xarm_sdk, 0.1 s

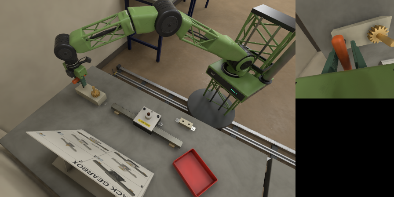R 1068 -318 79, 0 -1 -100, -43 90 0, 34. Base. Camera 1104 368 763, -35 -48 -81, -84 55 4
arm.set_servo_cartesian([1067.7, -317.5, 79.3, -179.8, -0.4, -154.8])
arm.set_gripper_position(278)
base.move(0.0, 0.0, 0.0)

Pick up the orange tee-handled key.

arm.set_servo_cartesian([1067.8, -317.5, 79.1, -179.8, -0.4, -154.8])
arm.set_gripper_position(0)
base.move(0.0, -0.1, 0.0)
